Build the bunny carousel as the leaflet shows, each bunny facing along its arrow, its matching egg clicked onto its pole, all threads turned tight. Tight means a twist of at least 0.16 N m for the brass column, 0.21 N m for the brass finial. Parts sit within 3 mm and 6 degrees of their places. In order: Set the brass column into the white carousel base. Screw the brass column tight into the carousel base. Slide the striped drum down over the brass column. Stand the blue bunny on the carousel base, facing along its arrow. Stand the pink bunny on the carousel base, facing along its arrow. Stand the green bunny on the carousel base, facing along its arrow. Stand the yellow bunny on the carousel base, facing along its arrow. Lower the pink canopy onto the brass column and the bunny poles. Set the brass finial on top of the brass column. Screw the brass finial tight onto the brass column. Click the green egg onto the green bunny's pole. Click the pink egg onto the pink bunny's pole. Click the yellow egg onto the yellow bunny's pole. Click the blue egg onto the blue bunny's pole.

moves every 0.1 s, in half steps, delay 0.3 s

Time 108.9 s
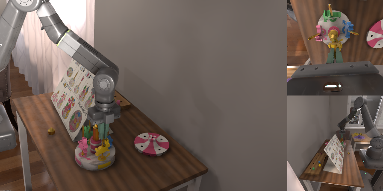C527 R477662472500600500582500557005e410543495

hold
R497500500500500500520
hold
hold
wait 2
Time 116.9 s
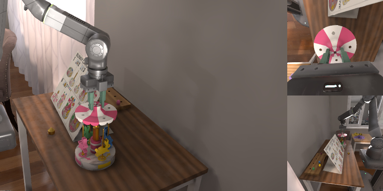C527 R469638482500600500581500559034e391531501

hold
hold
hold
hold
R499502502
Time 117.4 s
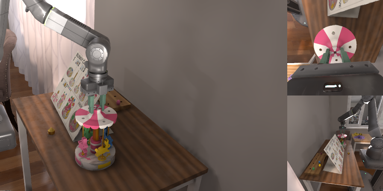C527 R469640482500600500581500559034e392532501

R499504502
R499508502
R497512500
R497512500
R497508500
R497504500
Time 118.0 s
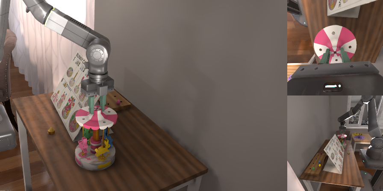C527 R469641483500600500581500559034e393532501

hold
hold
hold
R499508502
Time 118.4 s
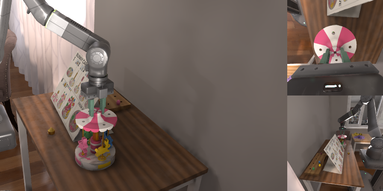C527 R469644482500600500581500559034e394533501

R499518502
R497520500
R497514500
R497506500
hold
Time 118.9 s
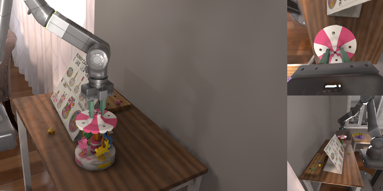C527 R469646483500600500581500559034e395534501

hold
hold
R499510502500504500500
R499520502500508500500
